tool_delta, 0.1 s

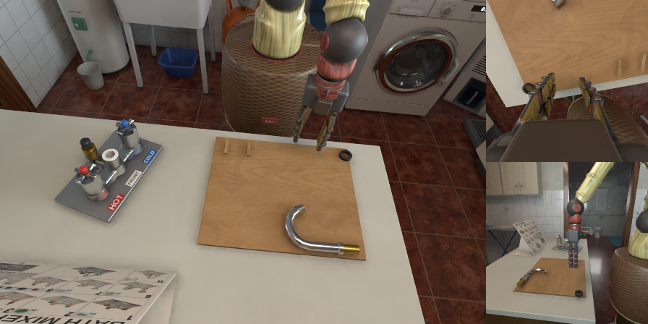R 205 579 523, -1 100 1, -97 -1 24, 50. Camera 686, 4 80 60, 100 -5 0

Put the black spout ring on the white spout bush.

R478440504502499500500
